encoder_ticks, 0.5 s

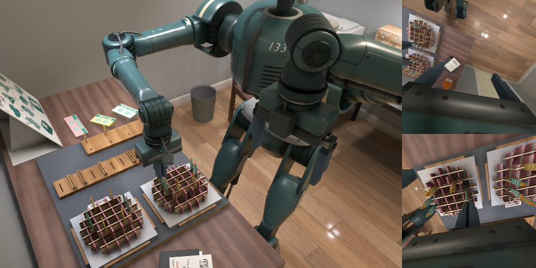R joints 87 20 -93 96 -93 88 -5, 437 -37 129, -1 -3 -100, 99 -15 0, 4. L joints 132 58 -103 103 -63 107 -133, 395 284 383, 0 0 -100, 0 100 0, 110. Torso joints 392. Base. Camera 778 477 771, -53 -56 -64, -73 69 0
3037,2275,988,3140,985,3049,1992,4,3553,2703,871,3223,1334,3262,537,110,392,0,0,2048

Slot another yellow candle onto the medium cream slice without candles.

3042,2276,992,3141,990,3055,1992,19,3554,2703,871,3224,1334,3262,537,110,392,0,0,2048
